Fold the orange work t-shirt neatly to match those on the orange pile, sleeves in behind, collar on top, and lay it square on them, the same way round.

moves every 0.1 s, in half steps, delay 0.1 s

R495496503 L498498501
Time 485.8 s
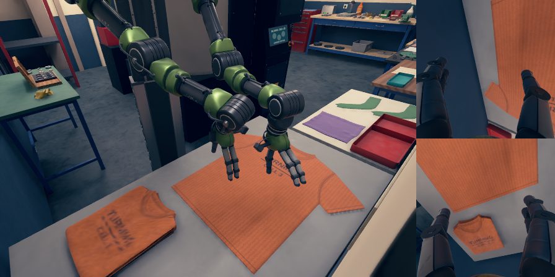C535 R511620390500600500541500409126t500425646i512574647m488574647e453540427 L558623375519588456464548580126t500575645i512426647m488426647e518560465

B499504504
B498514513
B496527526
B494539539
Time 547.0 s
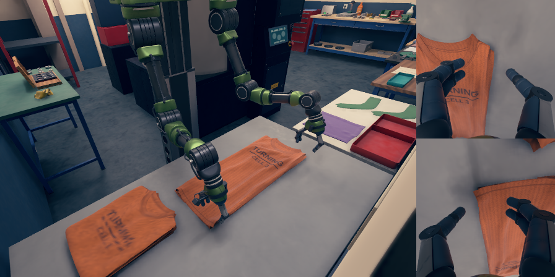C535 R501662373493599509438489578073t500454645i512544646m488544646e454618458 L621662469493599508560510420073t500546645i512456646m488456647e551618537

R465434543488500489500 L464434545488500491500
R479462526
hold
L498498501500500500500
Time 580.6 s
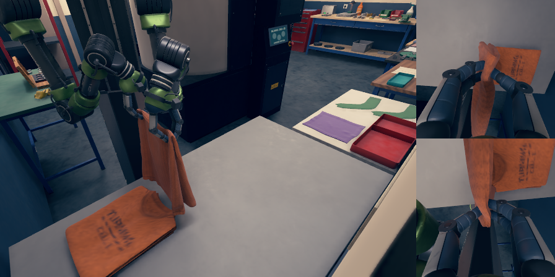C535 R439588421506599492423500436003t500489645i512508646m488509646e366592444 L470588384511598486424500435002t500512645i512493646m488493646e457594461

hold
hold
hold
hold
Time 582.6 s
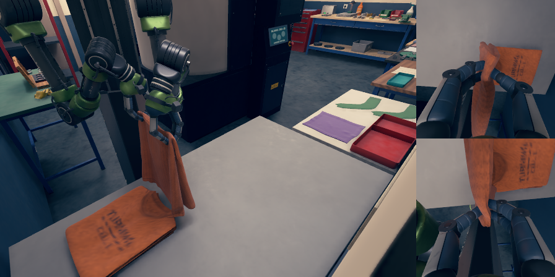C535 R439591421506599492423500436003t500489645i512508646m488509646e366595444 L470592385511598486424500435002t500512645i512493646m488493646e457597462

hold
hold
hold
hold
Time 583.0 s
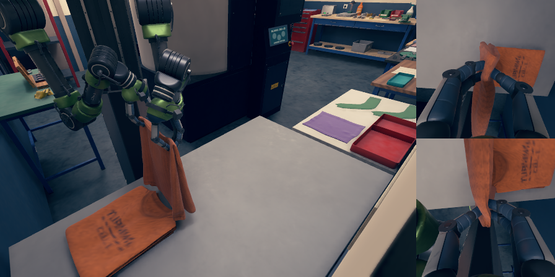C535 R439596421506599492423500436003t500489645i512508646m488509646e366600444 L470596384511598487424500435002t500512645i512493646m488493646e457602461

hold
hold
hold
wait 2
R494504499 L496502499
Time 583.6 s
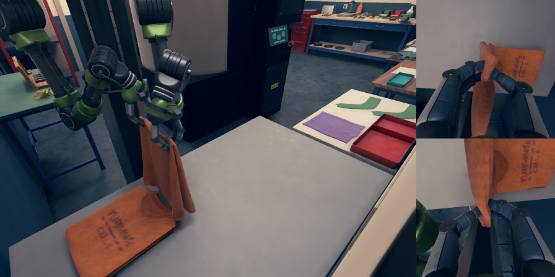C535 R439596421506599492423500436003t500489645i512508646m488509646e366600444 L470597384511598487424500435002t500512645i512493646m488493646e457602462

R491510496 L493508496
R486518490 L487516493
R481524487500498500500 L481524487
R472532481 L474532481
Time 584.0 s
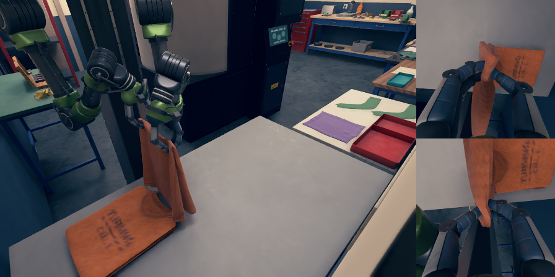C535 R438598420507599492423500436003t500489645i512508646m488509646e365600444 L469598384511598487424500435002t500512645i512493646m488493646e456602462

R465538475 L467538475499500498500
R457546467502498499500 L458544469499498498500
R451554459 L452552463
R445558455502498499500 L447556458499498498500
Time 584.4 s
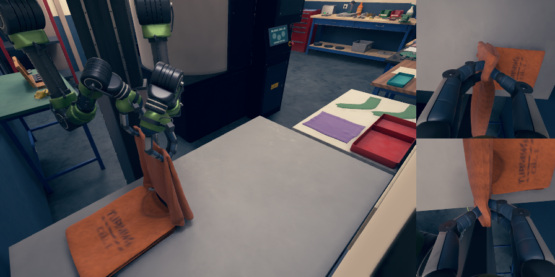C535 R433605416507600493424500435003t500489645i512508646m488509646e359601445 L464605379512598487424501435002t500512645i512493646m488493646e455602464

R442560452 L445560455499498498500
R440560452500496498500 L445560455499498496500
R442560452 L445560455
R442560452502496499500 L445560455499498496500
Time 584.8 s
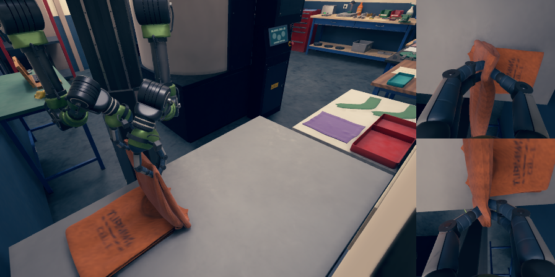C535 R424614408508600494425502434003t500489645i512508646m488509646e351603448 L456614372514598487425502434002t500512645i512493646m488493646e453603465

R444560453 L446560453
R444560453 L445560455499498496500
R444560453502500499500 L446560453
R444560453502500499500 L444558453499500496500
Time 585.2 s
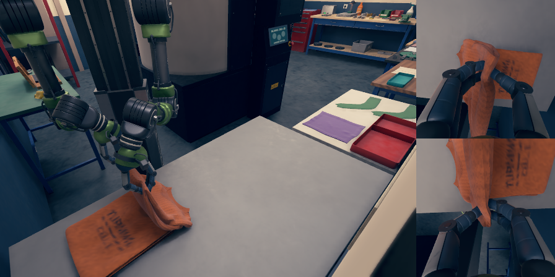C535 R415624400508600496426503433003t500489645i512508646m488509646e347603451 L447624364517598488426504433002t500512645i512493646m488493646e452602463

R444560453502500499500 L444558453499500496500
R444560453502500499500 L443560455499500496500
R443560455502500499500 L443560455499502496500
R443560455502500499500 L443560455499502496500
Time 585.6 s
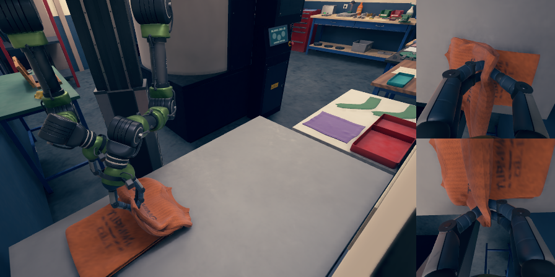C535 R406634392510600498426506433003t500488645i512508646m488509646e345603452 L438634356519597488426506433002t500512645i512493646m488493646e450602458

R445560455502500499500 L444560453501502496500
R446560453503500497500 L446558453501500494500
R446560453 L446558453
R444560453503500497500 L446558453500500494500
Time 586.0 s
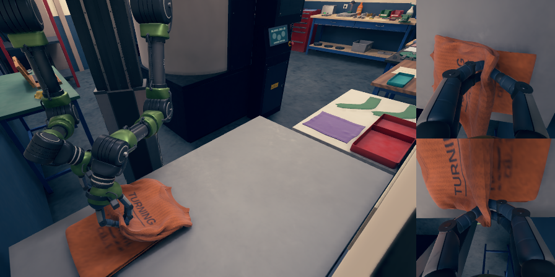C535 R398644384511599500426508434003t500488645i512508646m488509646e345603452 L430644348522597489426509434002t500512645i512493646m488493647e447600451

R444560453502500499500 L444560453
R446560453504500499500 L444558453501500494500m500524487
R447556456504500499500 L447556456501500496500
R463540468502500499500 L462540470
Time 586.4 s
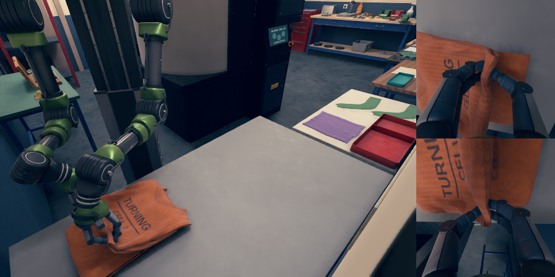C535 R389654376512599502426511434003t500488645i512508645m488509646e345603448 L421654340525596490426512433002t500512644i512493646m488493647e443597443

hold
R493506496
L500498502
hold
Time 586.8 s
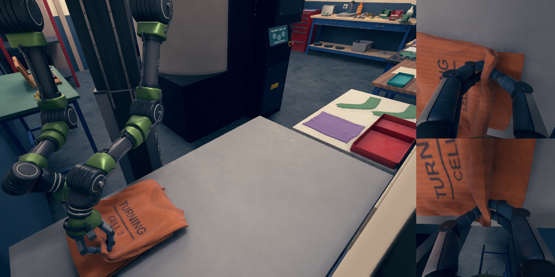C535 R385658373513599503426512434003t500488645i512508645m488509646e346603444 L417658337526596490426513434002t500512644i512493646m488493647e440594437

hold
hold
hold
R502500500 L502500500
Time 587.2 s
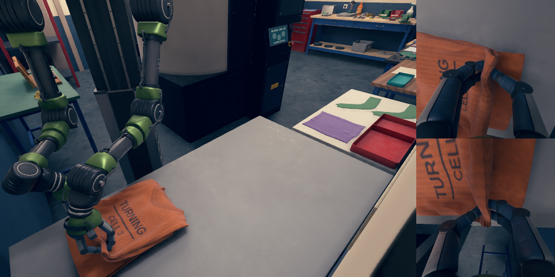C535 R385658373513599503426511434003t500488645i512508645m488509646e346603444 L417658337526596490426513434002t500512644i512493646m488493647e440594437

hold
hold
hold
R501498502
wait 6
R491506496500498500500 L494506499500500498500
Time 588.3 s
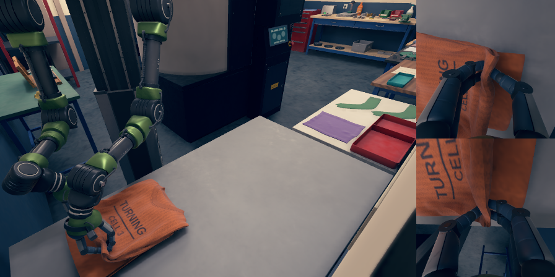C535 R385658373513599503426511434003t500488645i512508645m488509646e346603444 L417658337526596490426513434002t500512644i512493646m488493647e440594437

R482514489500496498500 L484514496501498496500
R471522483500494498500 L476524490
R466530479502494499500 L468530486499496496500
R461532476 L466532481
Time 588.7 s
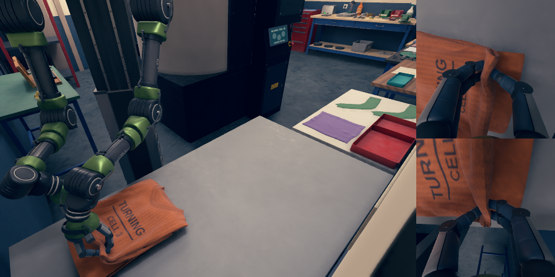C535 R383660371514599503427512432003t500488645i512508645m488509646e346602443 L415661336527596491427514433002t500512644i512493646m488493647e439593435

R461532474502496499500 L466532481499496496500
R465530475 L468530478
R469528476 L472528479500498498500
R475524477500500498500 L475524477500500498500
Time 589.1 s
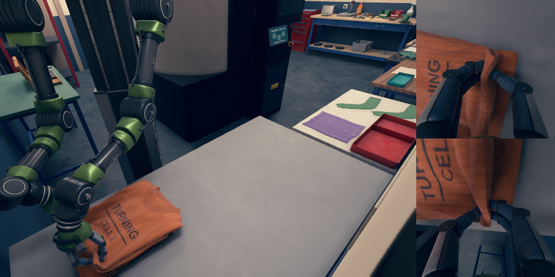C535 R377666367515599505429514431003t500488645i512508645m488509646e345602438 L410666332530595491429516432002t500512644i512493646m488493647e435589429

R478520480 L481520479500502498500
R484514482 L482514481500502498500
R489510487502502500500 L487508486
L492504492500502500500
